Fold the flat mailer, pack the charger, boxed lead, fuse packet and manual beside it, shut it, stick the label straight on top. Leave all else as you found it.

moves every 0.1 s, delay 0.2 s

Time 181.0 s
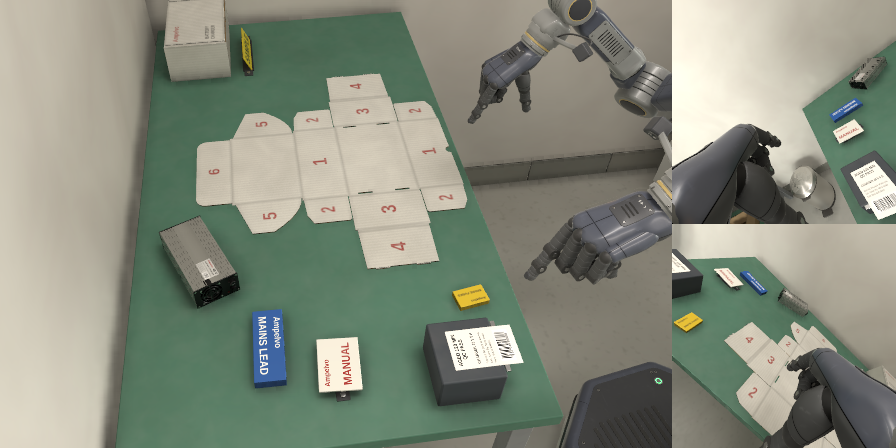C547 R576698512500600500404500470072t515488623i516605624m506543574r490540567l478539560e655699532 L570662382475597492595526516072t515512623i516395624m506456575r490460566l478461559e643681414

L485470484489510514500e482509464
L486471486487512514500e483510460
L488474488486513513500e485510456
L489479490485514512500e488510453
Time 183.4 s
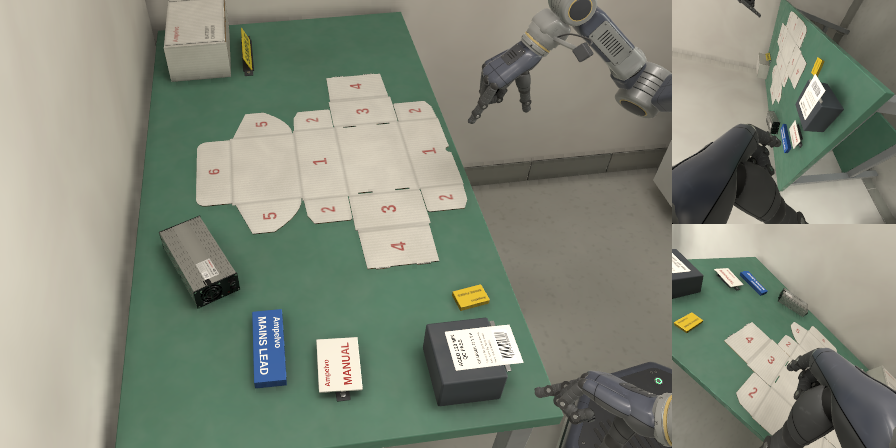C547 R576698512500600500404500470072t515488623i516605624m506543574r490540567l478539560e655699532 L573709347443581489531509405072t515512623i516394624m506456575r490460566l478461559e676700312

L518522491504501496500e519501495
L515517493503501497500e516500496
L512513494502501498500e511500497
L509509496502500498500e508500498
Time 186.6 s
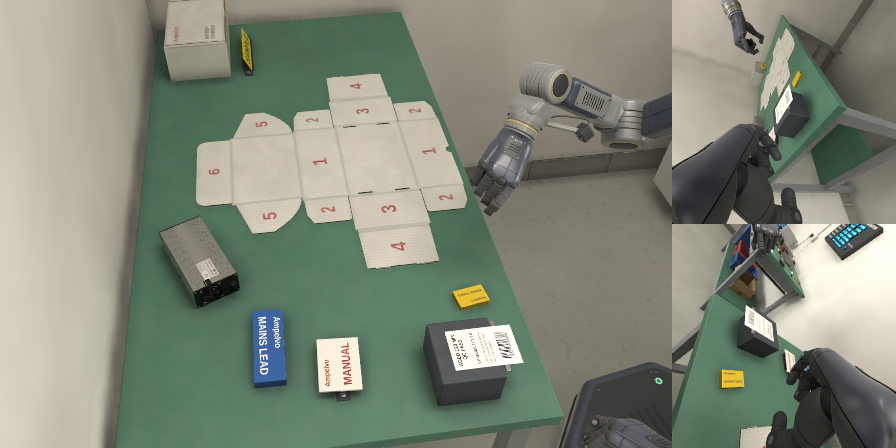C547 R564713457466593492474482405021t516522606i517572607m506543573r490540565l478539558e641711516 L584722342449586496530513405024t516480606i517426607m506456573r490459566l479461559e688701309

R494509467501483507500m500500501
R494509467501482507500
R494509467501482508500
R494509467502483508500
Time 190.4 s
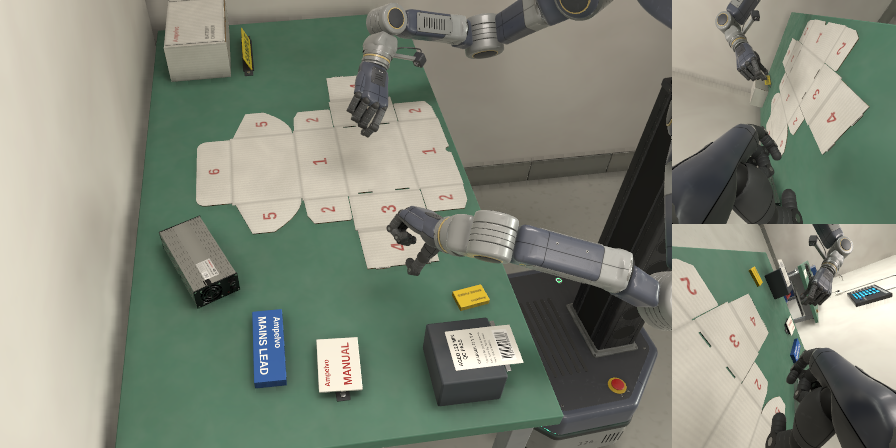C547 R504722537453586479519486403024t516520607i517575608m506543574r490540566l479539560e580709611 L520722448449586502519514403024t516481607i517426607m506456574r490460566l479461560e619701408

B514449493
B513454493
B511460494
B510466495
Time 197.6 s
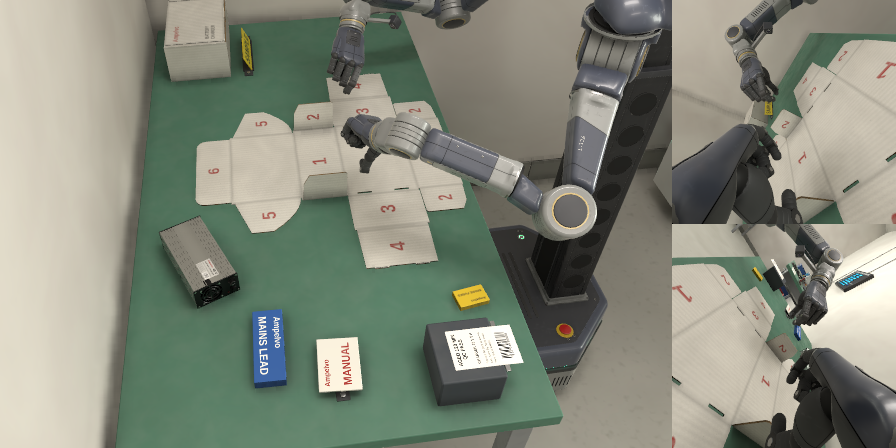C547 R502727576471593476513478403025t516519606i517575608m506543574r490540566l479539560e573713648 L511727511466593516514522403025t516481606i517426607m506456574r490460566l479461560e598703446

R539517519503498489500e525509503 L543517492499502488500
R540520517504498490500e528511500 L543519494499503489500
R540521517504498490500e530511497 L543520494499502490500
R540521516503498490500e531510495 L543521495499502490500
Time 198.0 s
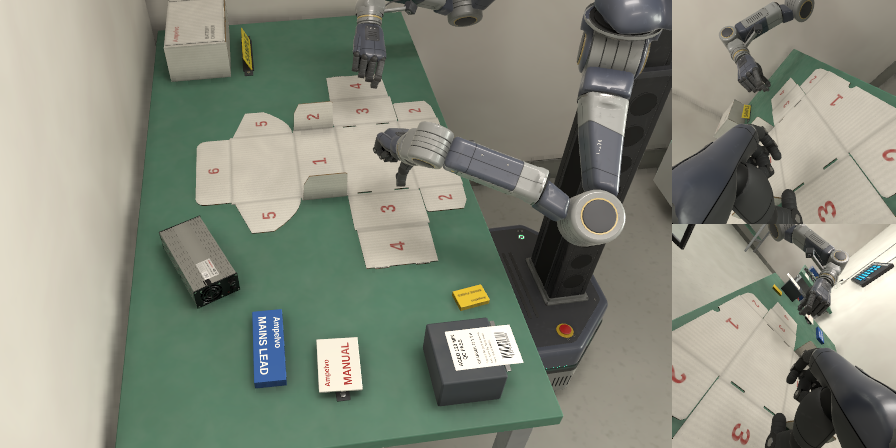C547 R519733586488597481513483402025t516519606i517575608m506543574r490540566l479539560e584717650 L530733506484598515514517402025t516481606i517426607m506456574r490460566l479461560e610706445

R537519515503498491500 L540519496499502491500
R523511509 L524511497500501494500
L508503499
R501501500
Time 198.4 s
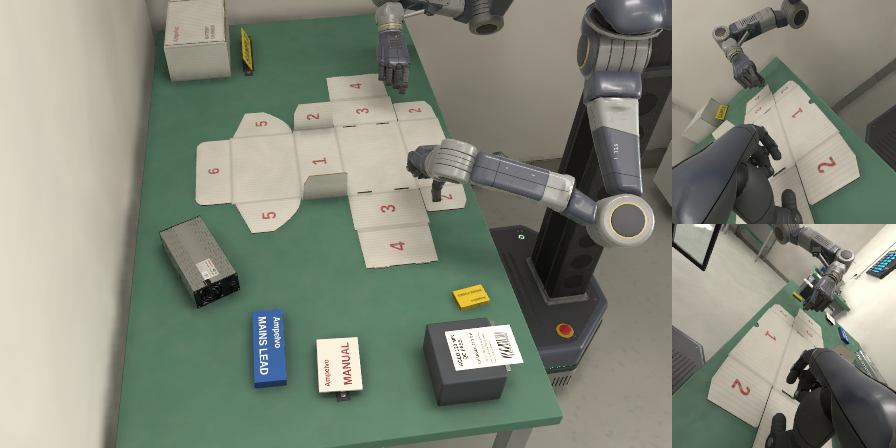C547 R536742593501599486513486402025t516519606i517575608m506543574r490540566l479539560e597721647 L548741504497599514514514402025t516481606i517426607m506456574r490460566l479461560e621708446

hold
hold
R501517501 L500517500
R500532501 L500532501e503508507
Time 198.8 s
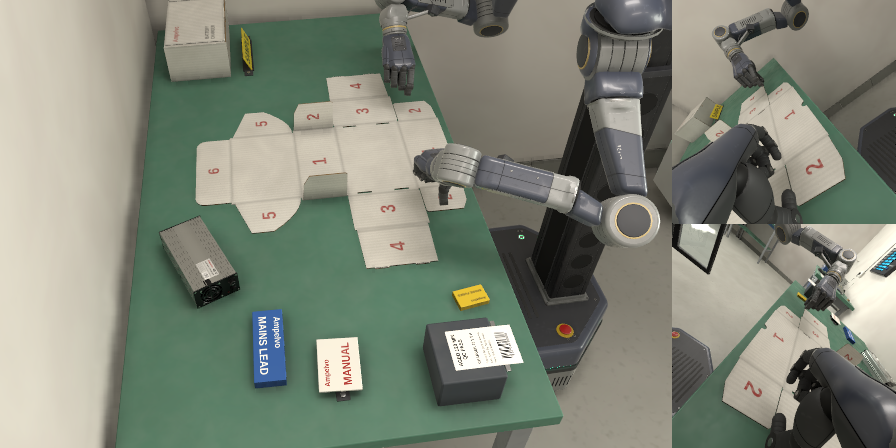C547 R537742593501599486513486402025t516519606i517575608m506543574r490540566l479539560e597721647 L549742504498599514514514402025t516481606i517426607m506456574r490460566l479461560e621708446

R500529500 L500530501
R500519500 L500519500
R501509498 L500509503
R502502495 L500502506
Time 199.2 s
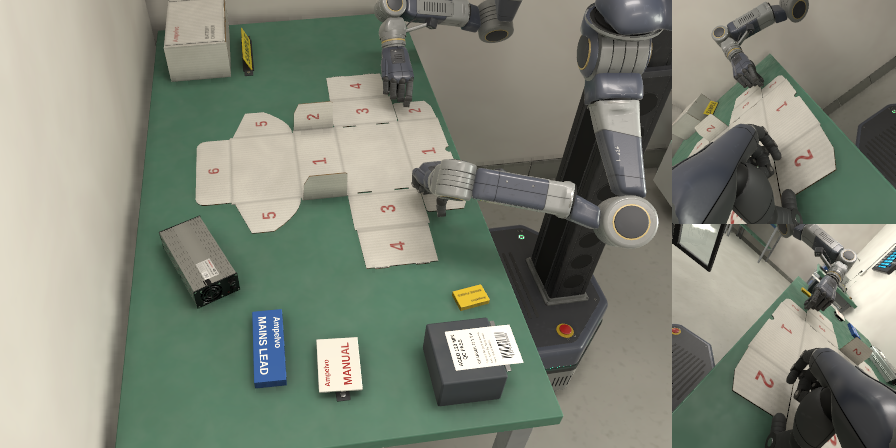C547 R537753593502599486513486402025t516519606i517575608m506543574r490540566l479539560e600724643 L549753504499599514514514402025t516481606i517426607m506456574r490460566l479461560e622711449

R502500494 L500500506
R502499494 L500499506499500500500
R501495496502500500500 L500495504498500500500t501500500
R501492497504500500500 L500492502496500500500
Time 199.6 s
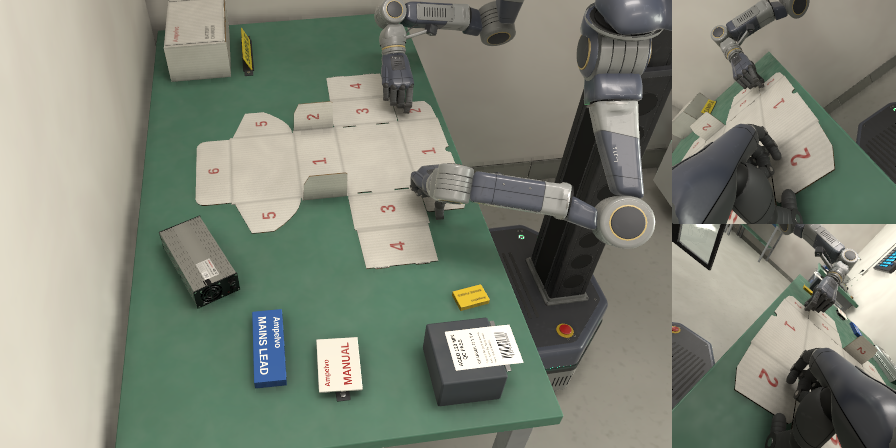C547 R537755591501599486513486402025t517519606i517575608m506543574r490540566l479539560e600724642 L548754506498599514514514402025t516481606i517426607m506456574r490460566l479461560e621712450

R501489498506500501500 L501489502494500499500
R501486497507500501500 L501486504493500499500
R502484494508500501500 L500484507492500499500
R502484492509500501500 L499484509491500499500
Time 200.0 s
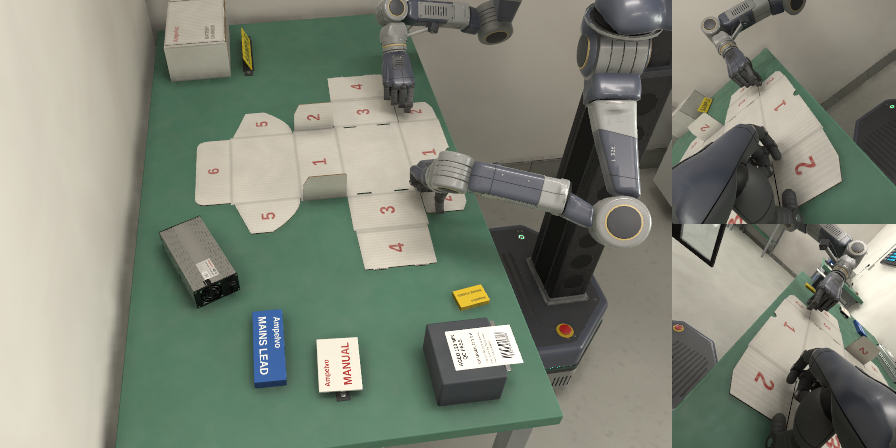C547 R537751590501600493513493401025t517519606i517575608m506543574r490540566l479539560e597723645 L548751507500600507514507401025t517481606i517426607m506456574r490460566l479461560e618709447

R502485489510500502500 L499485511490500499500
R503486486510500502500 L499486514490500499500
R503487485509500502500e473490505 L499487516490500499500
R503489484509500501500e470489502 L499489517490500499500
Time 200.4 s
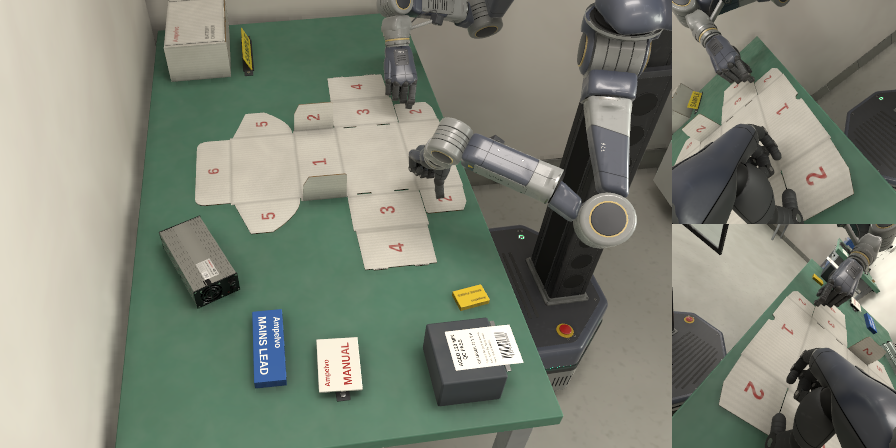C547 R537744586499600508513508401025t517519606i517575608m506543574r490540566l479539560e588720647 L547744511501600492514492401025t517481606i517426607m506456574r490460566l479461560e606705445

R503492482510500501500 L499491519490500499500
R503492484508500501500 L499492516492500499500
R502487499498500500500 L501487501502500500500e497494497
R500483516488500499500 L503483484513500502500
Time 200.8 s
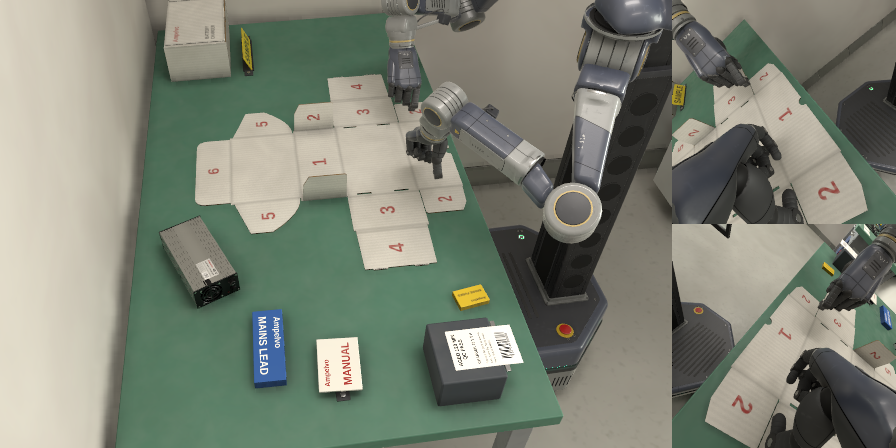C547 R538740579497597522513523403025t517519606i517575608m506543574r490540566l479539560e574716646 L547739518503597477513477404025t517481606i517426607m506456574r490460566l479461560e591700446

R499490525483500498500 L505491475517500502500
R498502528483500497500 L506502472517500502500
R497510527483500497500 L504509473517500502500
R497513523483500498500 L503513477517500502500
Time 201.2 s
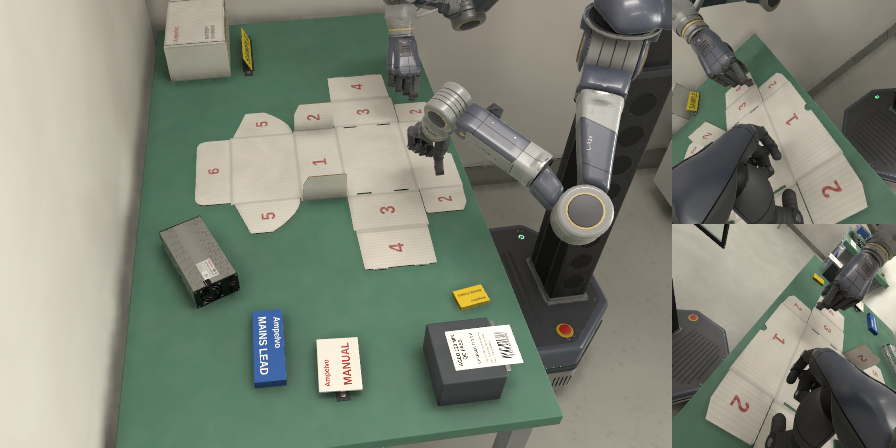C547 R538735585499600505513505401025t517519606i517575608m506543574r490540566l479539560e587719648 L548735512501600495513495401025t517481606i517426607m506456574r490460566l479461560e609704444

R497518517483500498500 L502518483517500502500
R499522511483500498500 L502522489517501503500
R501519502485500498500 L501520499515501503500
R502513492488500498500 L500513508513500502500e506512514
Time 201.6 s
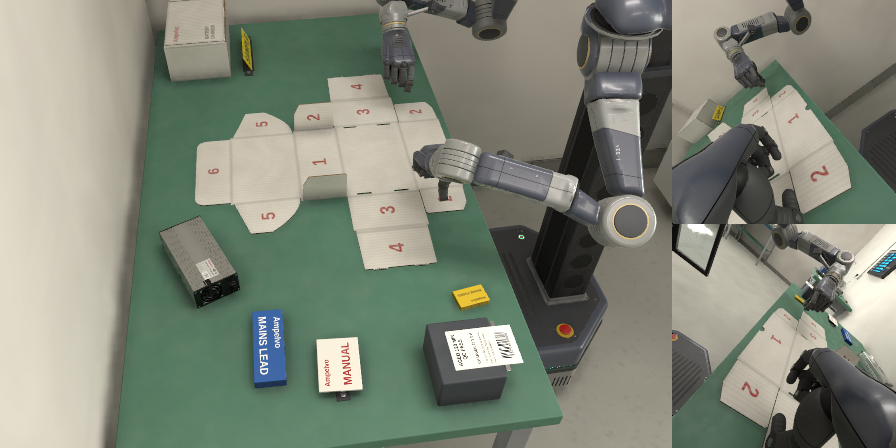C547 R536742593503598478513478403025t517519606i517575608m506543574r490540566l479539560e599724643 L548742504497598522513522403025t517481606i517426607m506456574r490460566l479461560e624712451

R503503481492499499500 L499502519508500501500e499507509
R505493473495500500500 L497493527504500500500e494506506
R506487470498500500500e499503493 L497487531502500500500e490505504
R505486469 L497486531e488503503
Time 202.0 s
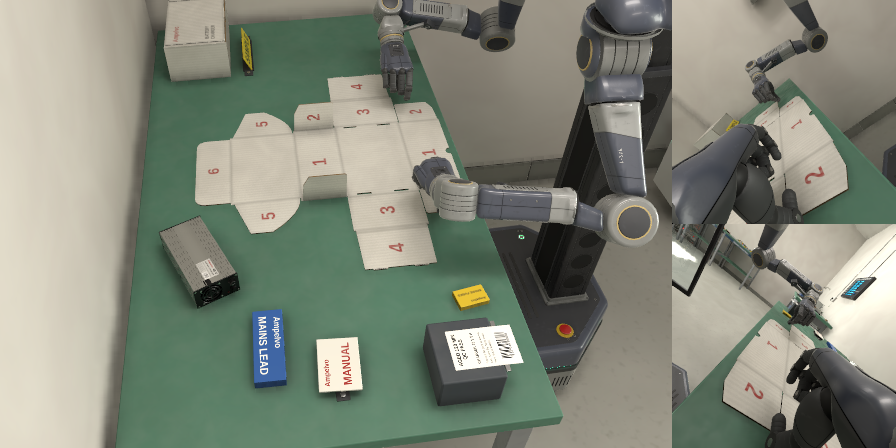C547 R537746587505592462513462408025t517519606i517575608m506543574r490540566l479539560e601727636 L548745510495592538512538408025t517481606i517426607m506456574r490460566l479461560e624717456

R505491468 L496491532e487504504
R505499468 L496499533e487505506
R505509471 L497509530
R504517475 L498517525
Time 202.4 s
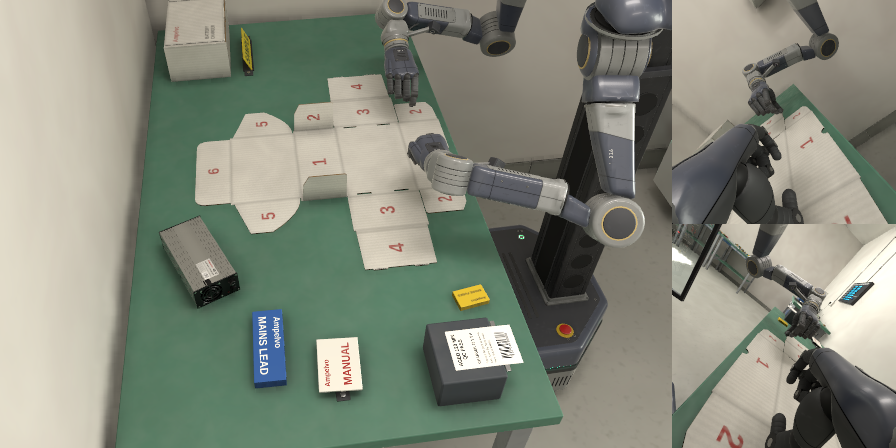C547 R539742573505592461512461409025t517519606i517575608m506543574r490540566l479539560e599728633 L546741524495592539512539409025t517481606i517426607m506456574r490460566l479461560e619718457

R503521484 L499521516
R502520493 L500520508
R501512498 L501512502
R501500500 L501500500
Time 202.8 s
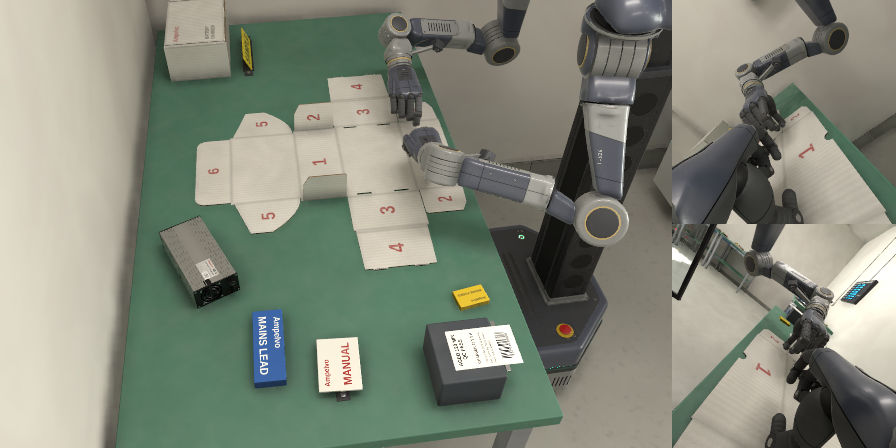C547 R540749564505592461512461409025t517519606i517575608m506543574r490540566l479539560e602731627 L545749533495592539512539409025t517481606i517426607m506456574r490460566l479461560e618721462

R500478504502500500500 L501477496498500500500
R500457508505500500500 L502457493495500500500
R499450512507500501500e471486533 L502451489493500499500e481480474
R497455516508500501500e468482534 L501455484492500499500e478476472
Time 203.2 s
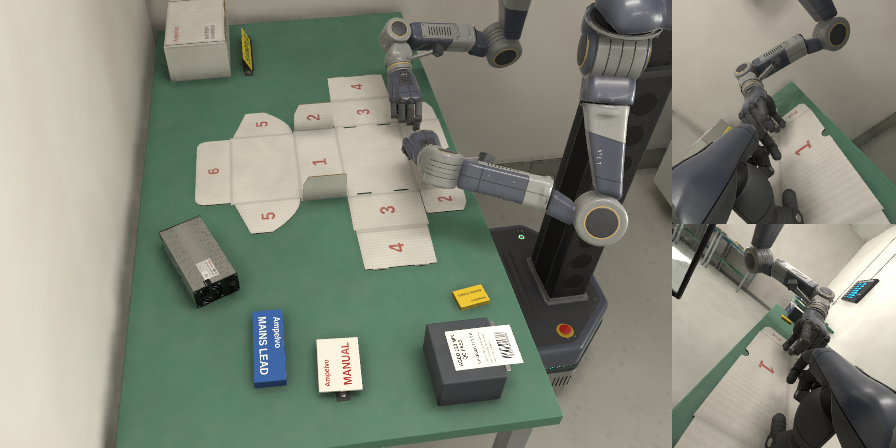C547 R540744565505593463512463408025t517519606i517575608m506543574r490540566l479539560e598729631 L545744532495593537513537408025t517481606i517426607m506456574r490460566l479461560e615719459

R491469526507500501500e474481529 L498469473493500499500
R485484536505500501500e483483525 L495485462494500499500
R481494542505500501500e489484522 L493495454495500499500
R479499545505500501500e491484520 L491499451496500499500
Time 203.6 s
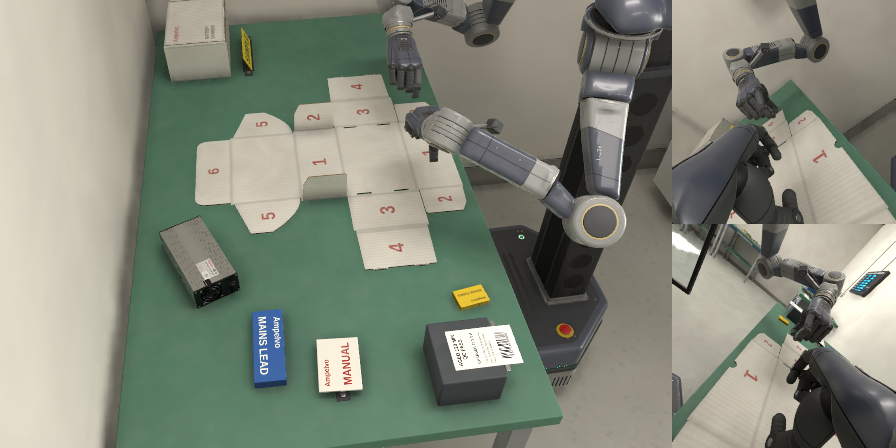C547 R537728575503597474513474404025t517519606i517575608m506543574r490540566l479539560e587721645 L544728522496597526513526404025t517481606i517426607m506456574r490460566l479461560e610710448

R478502546504500500500e492484518 L490502450496500499500
R477504545504500500500e491485516 L490505451496500500500
R476509543504500501500e490486514 L488509452496500500500
R475514541e489486512 L486514454497500499500
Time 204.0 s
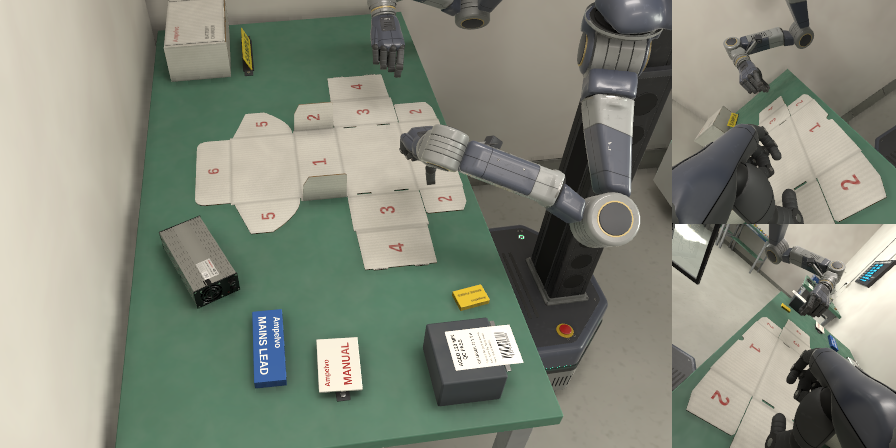C547 R527728595503598480513480403025t517519606i517575608m506543574r490540566l479539560e583714653 L540728500498598520513520403025t517481606i517426607m506456574r490460566l479461560e612704443

R473518539502500500500 L484518456497501499500
R472521537503500500500 L483521457
R472522537 L483522457498500500500
R475520535502500501500 L485520460
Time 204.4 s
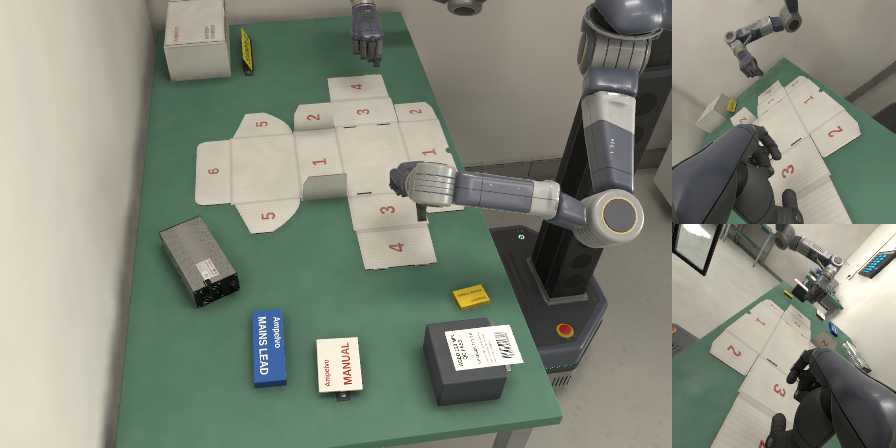C547 R515735613503599484513484402025t517519606i517575608m506543574r490540566l479539560e578709657 L533735479498599516513516402025t517481606i517426607m506456574r490460566l479461560e608700441

R486512521 L491511476e490492497
R496503507 L498503492
hold
hold
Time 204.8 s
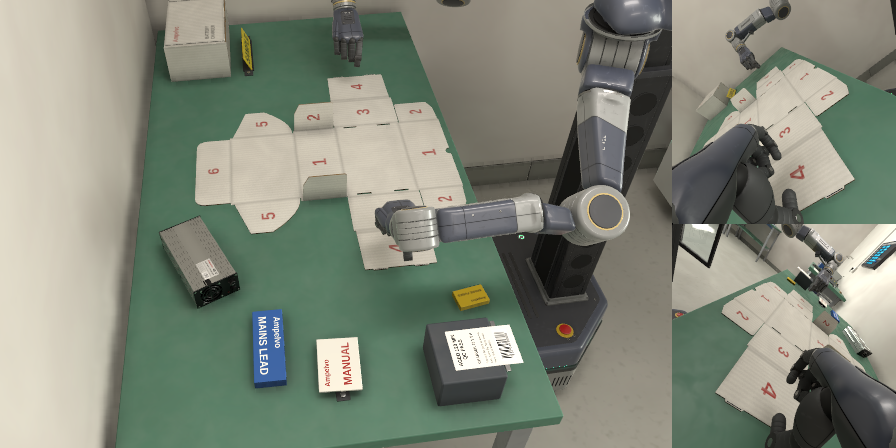C547 R506742625502599486513485402025t517519606i517575608m506543574r490540566l479539560e573705658 L527742466499599515513515402025t517481606i517426607m506456574r490460566l479461560e603698440

L501500501499500500500
hold
R501500499
R501500499
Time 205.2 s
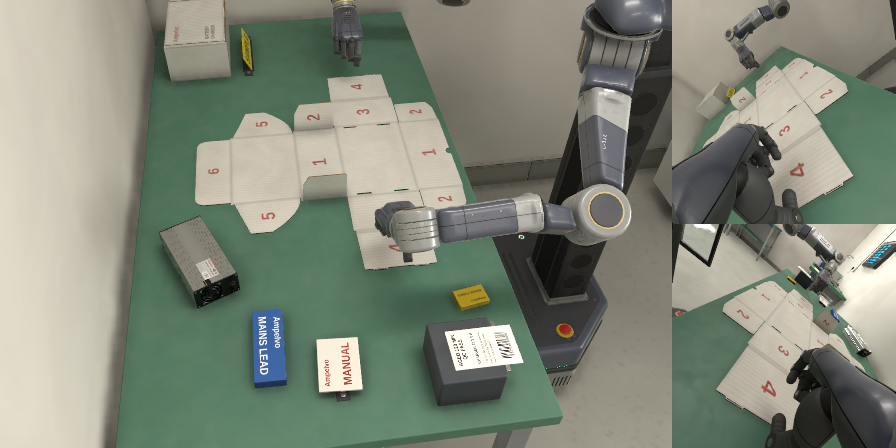C547 R506742625502599486513486402025t517519606i517575608m506543574r490540566l479539560e573705658 L527742466499599514513514402025t517481606i517426607m506456574r490460566l479461560e603698440

R501500499
hold
hold
hold
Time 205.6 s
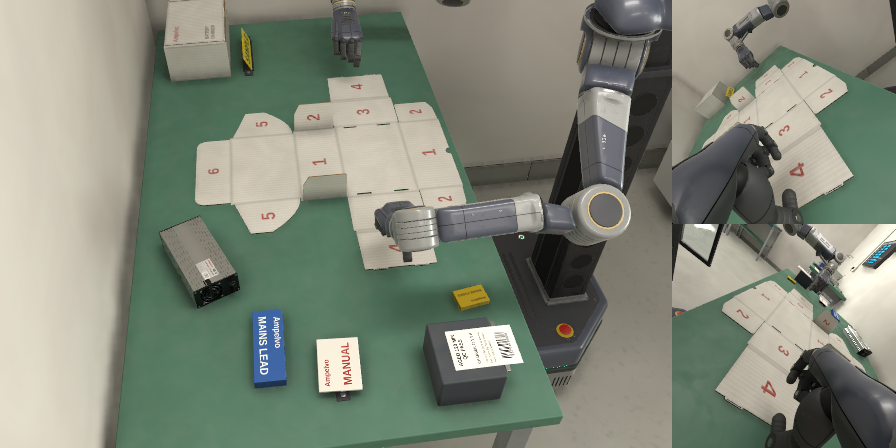C547 R506742624502599486513486402025t517519606i517575608m506543574r490540566l479539560e573705657 L527742466499599514513514402025t517481606i517426607m506456574r490460566l479461560e603698440

R515502486e512508499 L512502520
R529504472e524518495 L524506539
R534505467e527522490 L529506546
R533505467 L528505546
R532505467 L527506546
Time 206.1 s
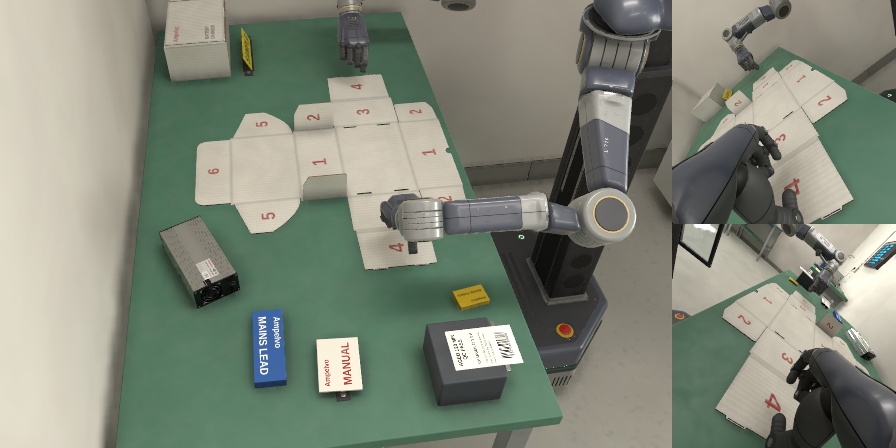C547 R514744616502599486513486402025t517519606i517575608m506543574r490540566l479539560e581712655 L534744477499599514513514402025t517481606i517426607m506456574r490460566l479461560e612704443

R532506467 L526508544
R532506468 L521514538e516514514
R531507469500501500500 L515518529
R523513475e521514481 L508519517
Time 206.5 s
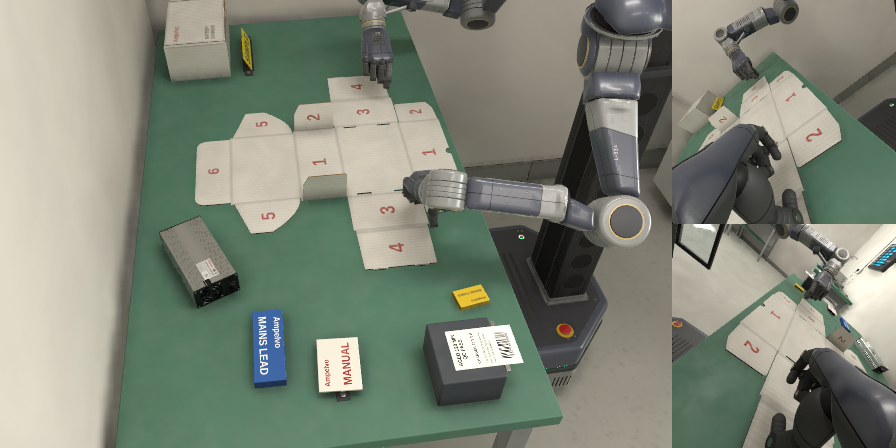C547 R528746602501599486513486402025t517519606i517575608m506543574r490540566l479539560e593721647 L545747497498599514513514402025t517481606i517426607m506456574r490460566l479461560e621712450

R514520482 L503516507
R507519491 L501509501
R502513497
R501506500
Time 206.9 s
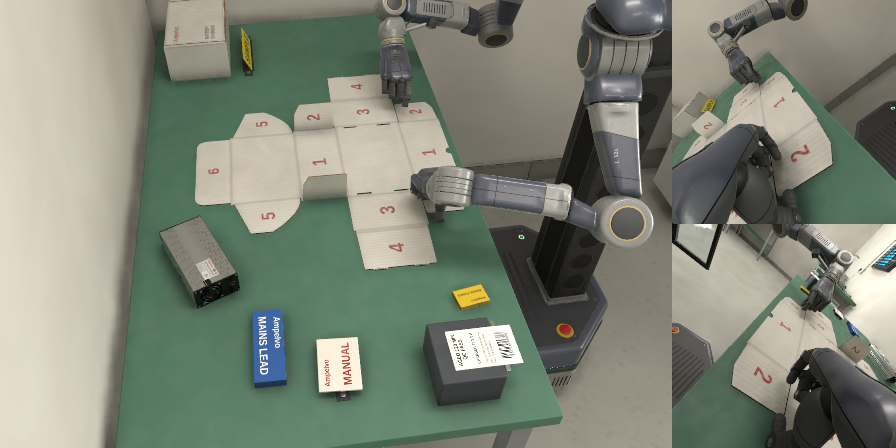C547 R537753592501599486512486402025t517519606i517575608m506543574r490540566l479539560e601726639 L548755503499599514513514402025t517481606i517426607m506456574r490460566l479461560e623715453

hold
Lt499500500
L500500500
hold
